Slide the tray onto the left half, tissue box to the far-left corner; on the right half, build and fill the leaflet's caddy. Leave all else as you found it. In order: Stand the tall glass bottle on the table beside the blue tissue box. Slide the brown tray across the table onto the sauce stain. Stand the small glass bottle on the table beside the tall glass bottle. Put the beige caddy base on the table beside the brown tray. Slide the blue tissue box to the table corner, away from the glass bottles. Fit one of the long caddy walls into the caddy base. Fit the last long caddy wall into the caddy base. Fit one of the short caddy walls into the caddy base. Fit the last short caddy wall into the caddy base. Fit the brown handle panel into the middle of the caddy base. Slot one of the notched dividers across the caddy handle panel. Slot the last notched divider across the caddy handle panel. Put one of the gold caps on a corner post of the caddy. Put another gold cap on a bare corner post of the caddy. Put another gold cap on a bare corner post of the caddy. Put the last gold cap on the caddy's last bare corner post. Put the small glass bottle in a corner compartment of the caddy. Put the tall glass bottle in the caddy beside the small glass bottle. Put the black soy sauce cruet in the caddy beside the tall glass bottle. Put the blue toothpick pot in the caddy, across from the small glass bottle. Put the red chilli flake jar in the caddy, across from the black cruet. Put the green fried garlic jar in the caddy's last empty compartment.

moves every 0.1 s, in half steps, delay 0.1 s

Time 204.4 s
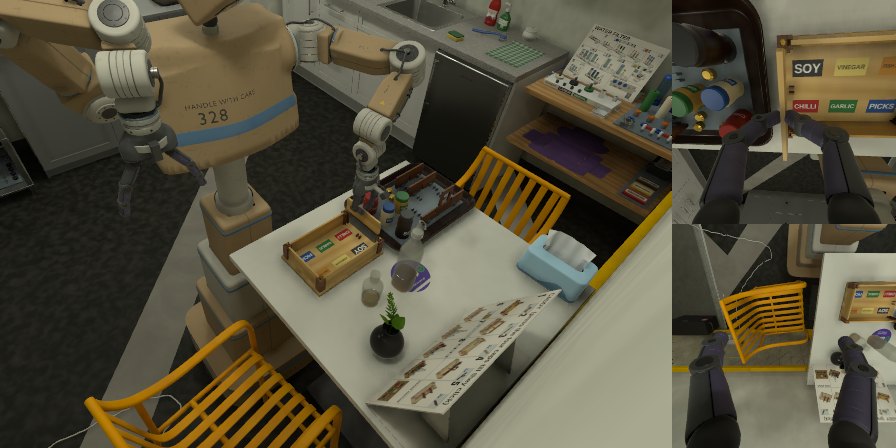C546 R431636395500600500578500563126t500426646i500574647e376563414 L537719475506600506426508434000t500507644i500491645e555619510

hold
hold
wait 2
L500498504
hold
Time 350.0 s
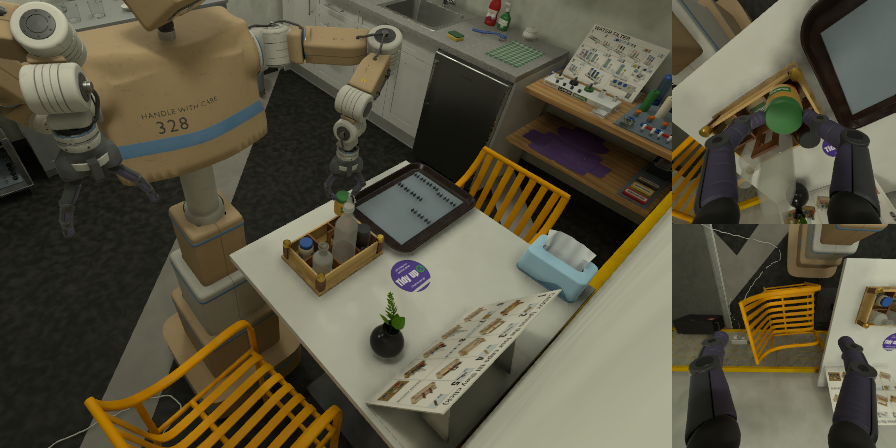C546 R411636382500600500577500564126t500426646i500574647e357563399 L518709476501600500598499520038t500528645i500473646e539615518

L447518426
L462526442
L479530469
L492526490
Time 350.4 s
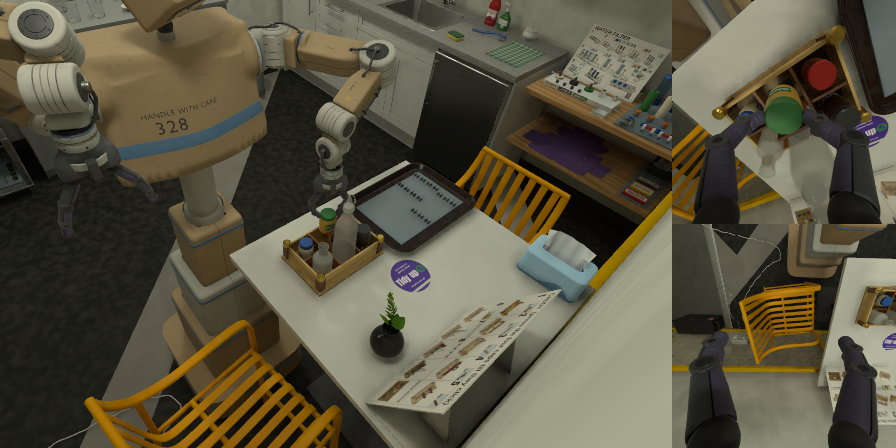C546 R411636381501600500577500564126t500426646i500574647e357563399 L509714464500600500598500520038t500528645i500473646e534619503

L498516501
L499504503
hold
hold
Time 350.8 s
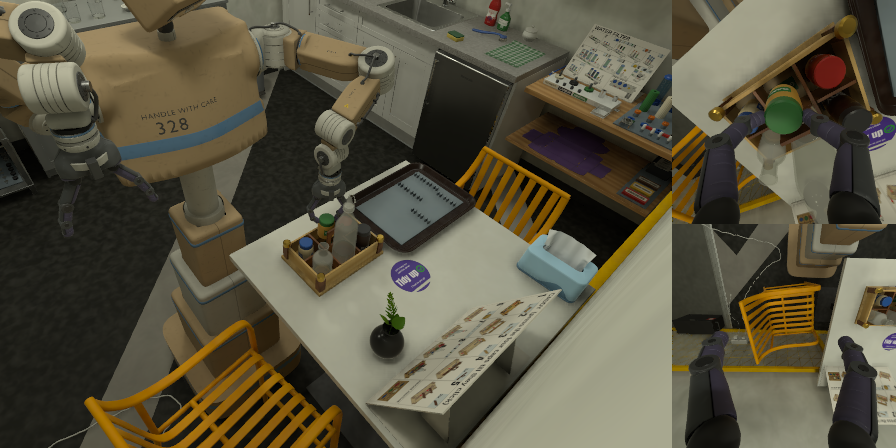C546 R411636382501600500577500564126t500426646i500574647e356563399 L509716464500600500598500520038t500528645i500473646e534621503

L498508501
L501522502
L501538502
L501546502
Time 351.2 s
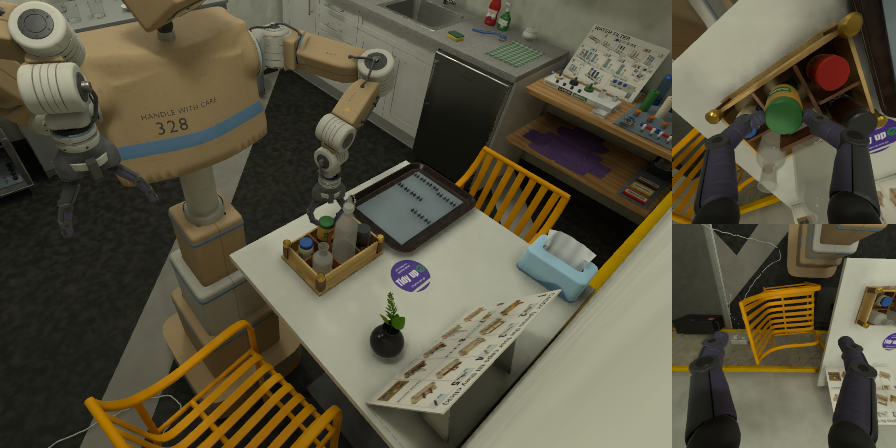C546 R411636382501600500577500564126t500426646i500574647e357563399 L509721463500600500598500520038t500528645i500473646e534624502

L499546503
L499538503
L496526501
L499516503
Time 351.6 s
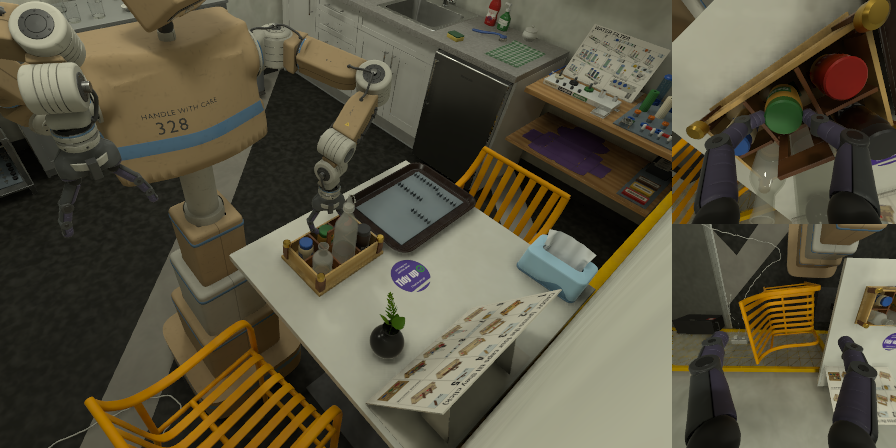C546 R411636382501600500577500564126t500426646i500574647e356563399 L509730463500600500598500520038t500528645i500473646e533630501

L499508503
hold
hold
hold
Lt500488497i500518495
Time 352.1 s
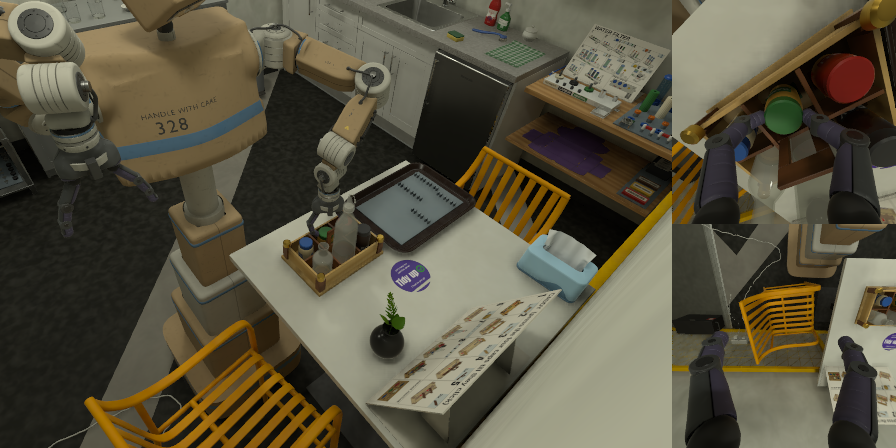C546 R411636382501600500577500564126t500426646i500574647e357563399 L509731463500600500598500520038t500528645i500472646e533631501

Lt500501500i500501500
Lt500502500i500498500
Lt500504500i500496500
Lt500504500i500496500
hold
Li500498500
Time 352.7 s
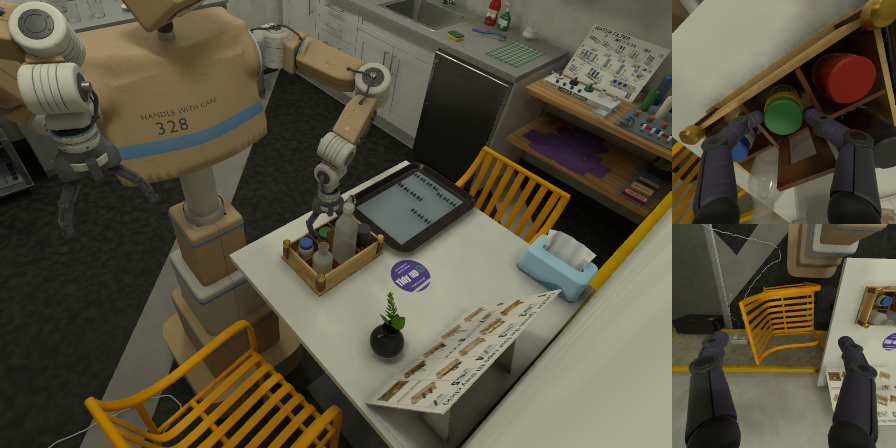C546 R411636382500600500577500564126t500426646i500574647e357563399 L510731463500600500598500520049t500533645i500467646e533631501

Lt500501500i500498500
L499486503t500501500
L499470503
L498450501t500501501i500499501e505462502
Re506502498 L499438503
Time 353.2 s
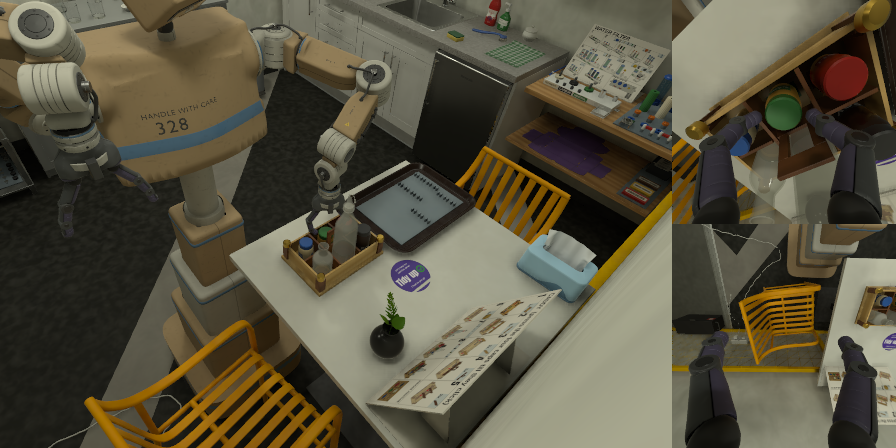C546 R411636382501600500577500564126t500426646i500574647e357563399 L510726463500600499598500520052t500534646i500466646e534627502

L512432508
L533426517
L552432533
L564436548
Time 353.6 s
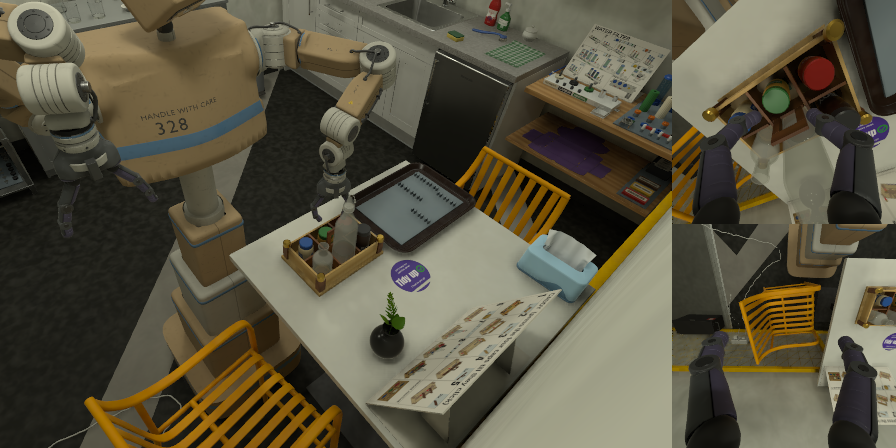C546 R411636381501600500577500564126t500426646i500574647e357563399 L516712467500600499598500520053t500535646i500465647e537617509

L565444562
L556448577
L541452589e505466595
L521456597e497470598
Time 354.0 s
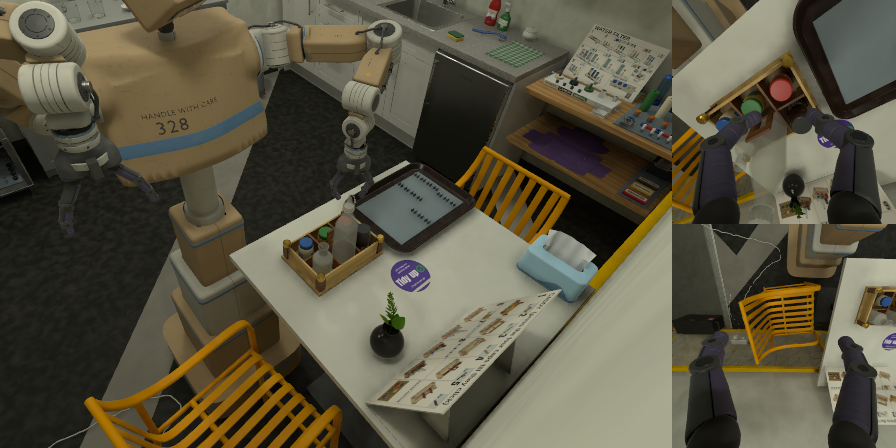C546 R411636382500600500577500564126t500426646i500574647e356563399 L528701481500600499598500520053t500535646i500465647e539610529

L502460594
L490466583
L485474566
L485482544
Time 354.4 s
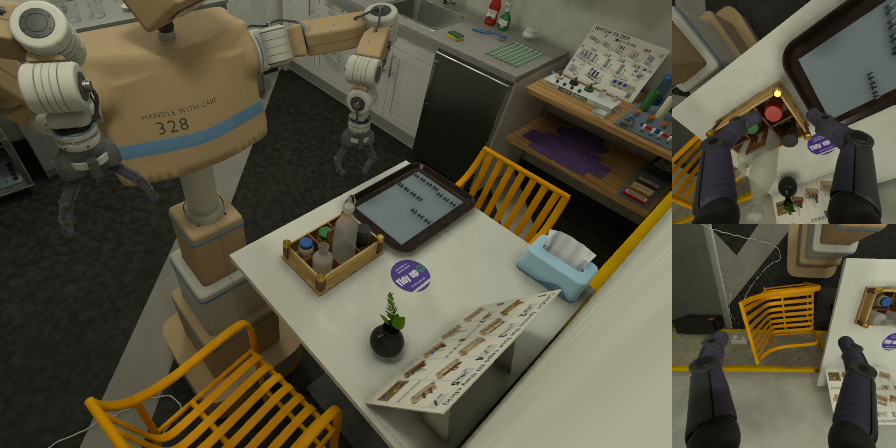C546 R411636382500600500577500564126t500426646i500574647e357563399 L527695498500600499598500520053t500535646i500465647e538609548

L491490525
L493494509
hold
hold
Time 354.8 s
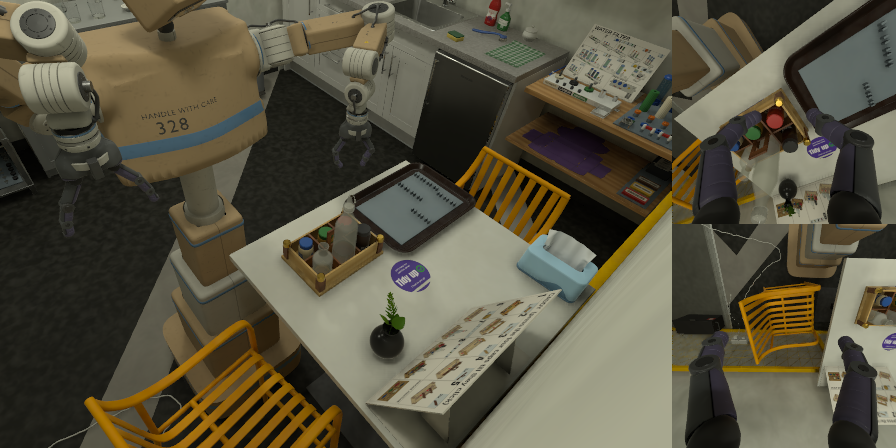C546 R412636382500600500577500564126t500426646i500574647e357563399 L526694501500600500598500520053t500535646i500465647e537610551

hold
hold
hold
hold
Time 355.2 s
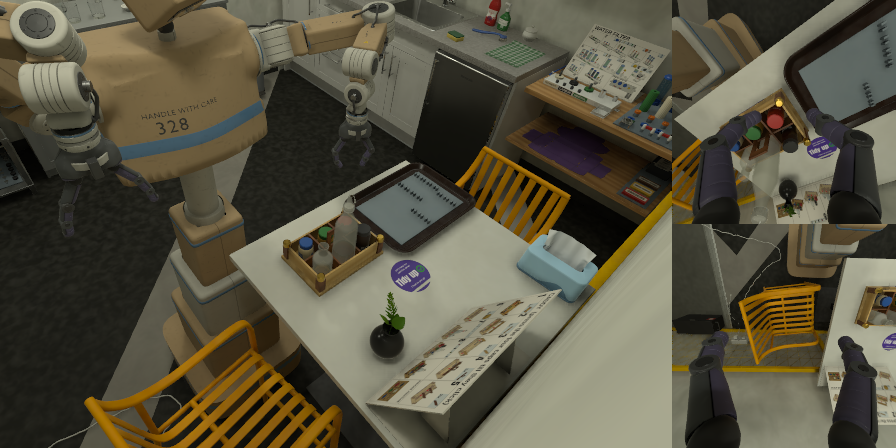C546 R411636382500600500577500564126t500426646i500574647e357563399 L526694501500600500598500520053t500535646i500465647e537610551

hold
hold
hold
hold
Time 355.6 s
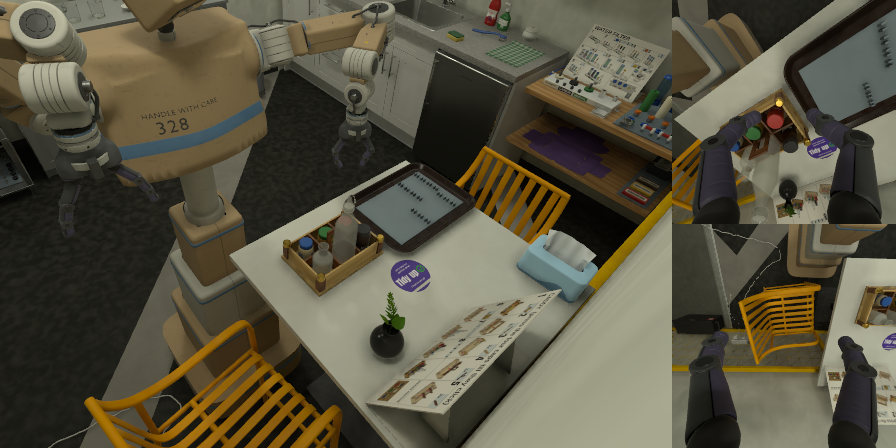C546 R411636382500600500577500564126t500426646i500574647e357563399 L526694501500600500598500520053t500535646i500465647e537609550

done
